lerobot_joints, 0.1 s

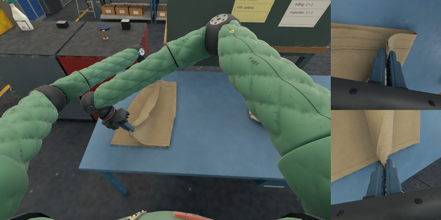R joints 90 -4 -115 101 95 -96 107, 527 163 908, -3 -54 -84, -3 -84 54, 4. L joints 63 25 -70 68 92 -69 30, 942 50 874, -2 -53 -85, -4 -84 53, 5. Torso joints 764. Base. Head 0 50. Camera 144 4 1517, 63 0 -77, 0 -100 0
{"right_j1.pos": 90.5, "right_j2.pos": -3.7, "right_j3.pos": -115.2, "right_j4.pos": 101.1, "right_j5.pos": 94.7, "right_j6.pos": -96.2, "right_j7.pos": 106.8, "right_grip.pos": 4, "left_j1.pos": 63.3, "left_j2.pos": 25.4, "left_j3.pos": -70.2, "left_j4.pos": 67.8, "left_j5.pos": 92.0, "left_j6.pos": -69.1, "left_j7.pos": 30.3, "left_grip.pos": 4, "t1.pos": 763.6, "forward.pos": 0.0, "left.pos": 0.0, "turn_left.pos": 0.0, "pan.pos": 0.1, "tilt.pos": 50.0}

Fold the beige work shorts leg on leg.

{"right_j1.pos": 88.7, "right_j2.pos": -6.6, "right_j3.pos": -116.1, "right_j4.pos": 97.1, "right_j5.pos": 94.7, "right_j6.pos": -97.1, "right_j7.pos": 106.2, "right_grip.pos": 5, "left_j1.pos": 61.8, "left_j2.pos": 26.0, "left_j3.pos": -68.9, "left_j4.pos": 66.8, "left_j5.pos": 93.4, "left_j6.pos": -68.4, "left_j7.pos": 27.5, "left_grip.pos": 0, "t1.pos": 763.6, "forward.pos": 0.0, "left.pos": 0.0, "turn_left.pos": 0.0, "pan.pos": 0.1, "tilt.pos": 50.0}
